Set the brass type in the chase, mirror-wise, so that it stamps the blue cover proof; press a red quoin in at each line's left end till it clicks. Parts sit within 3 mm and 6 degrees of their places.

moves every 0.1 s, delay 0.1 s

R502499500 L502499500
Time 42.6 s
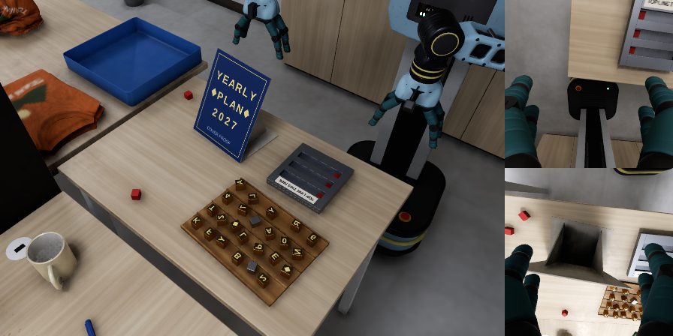C549 R503643483500600500585500447112t519434631i519566631m481566631r481434631e513619552 L581650412500600500415500553112t519566631i519434631m481434631r481566631e655612415

R502497501 L502498500
R501492501e500493499 L501492500e499493500
R501484501e500485499 L501484501e498485501
R501475500e500478498 L501475501e499477501
R502468500e499473496 L502469501e499472501
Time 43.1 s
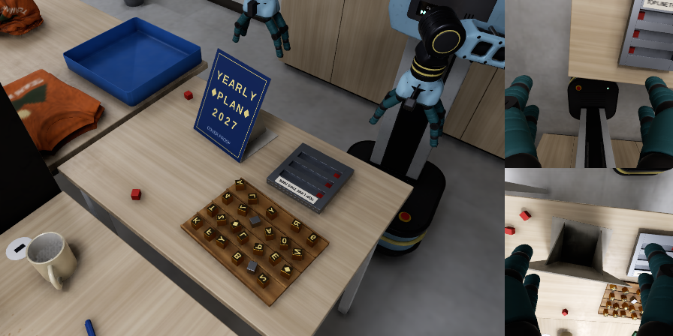C549 R503640483500600500585500447112t519434631i519566631m481566631r481434631e513616552 L581647412500600500415500553112t519566631i519434631m481434631r481566631e655608416

R502469500e499475496 L502470500e498472500
R502470500e500474497 L502471500e499473501
R501473500e500475498 L501473500e499475501
R501475501e500476499 L501475501e499476500
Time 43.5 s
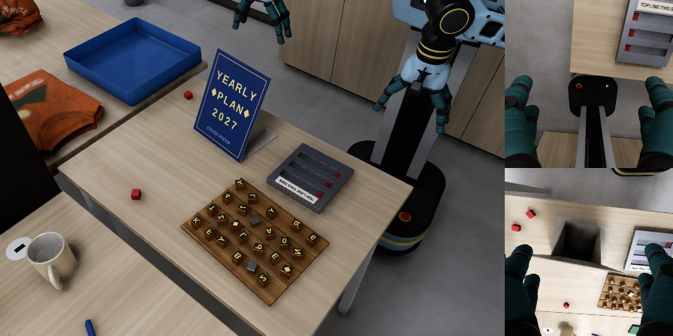C549 R503630483500600500585500447112t519434631i519566631m481566631r481434631e513607551 L581637412500600500415500553112t519566631i519434631m481434631r481566631e655599416

R501474501e500475499 L501474501e499474500
R502471501e500472499 L502471501e499472500
R502469500e500470498 L502470500e499470500
R502470500e500470498 L502470500e499471500
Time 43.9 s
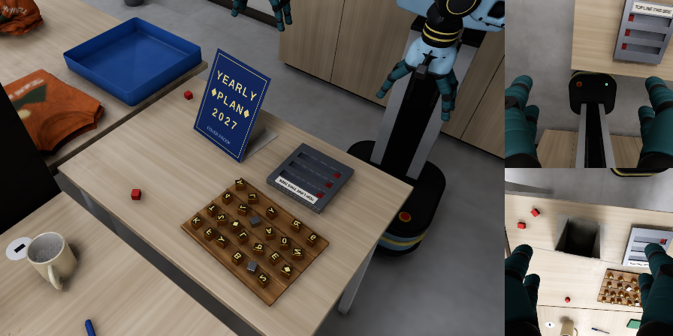C549 R503621483500600500585500447112t519434631i519566631m481566631r481434631e513598551 L580629412500600500415500553112t519566631i519434631m481434631r481566631e655590416

R502472500e500471499 L502472500e499472500
R502477501e500473501 L502477500e500475500
R502485501e500481501 L502485501e500482500
hold
